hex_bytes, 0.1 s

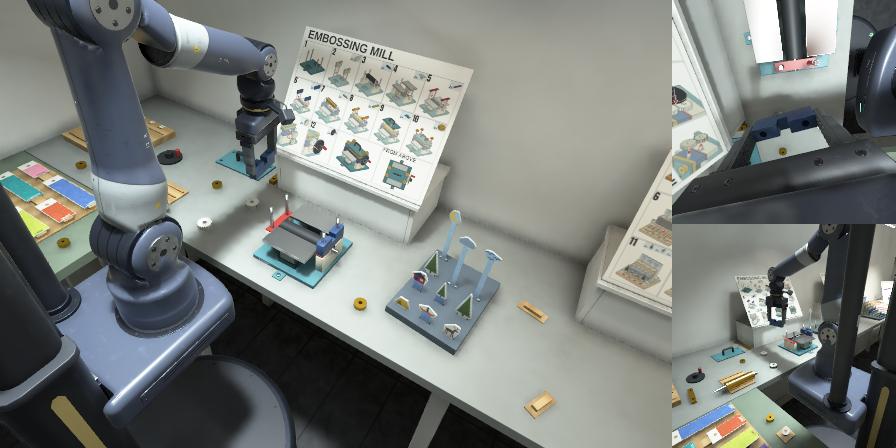R -140 528 804, -1 100 1, -39 1 -92, 83. Base. Camera 702, 3 66 75, 100 -5 0

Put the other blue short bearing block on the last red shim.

8F68938257FC7F988D55B800800800
